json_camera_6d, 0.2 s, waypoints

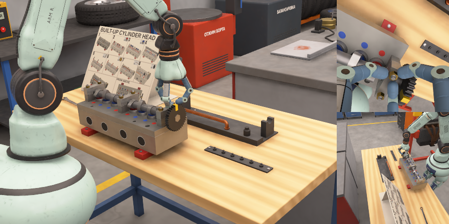R 13 -21 1382, 6 92 38, 68 24 -69, 18, tips 0 -17 133, 15 8 132, -15 8 132. Base. Camera 655, -6 -92 -38
{"arm": {"position": [0.013, -0.021, 1.382], "rotation": [0.732, -0.303, 0.610, 0.679, 0.240, -0.694], "gripper": 0.018, "thumb": [0.000, -0.017, 0.133], "index": [0.015, 0.008, 0.132], "middle": [-0.015, 0.008, 0.132]}, "base": [0.000, 0.000, 0.000]}

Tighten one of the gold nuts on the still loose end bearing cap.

{"arm": {"position": [0.013, -0.021, 1.382], "rotation": [0.735, -0.302, 0.607, 0.675, 0.242, -0.697], "gripper": 0.012, "thumb": [0.000, -0.012, 0.133], "index": [0.011, 0.006, 0.132], "middle": [-0.011, 0.007, 0.132]}, "base": [0.000, 0.000, 0.000]}
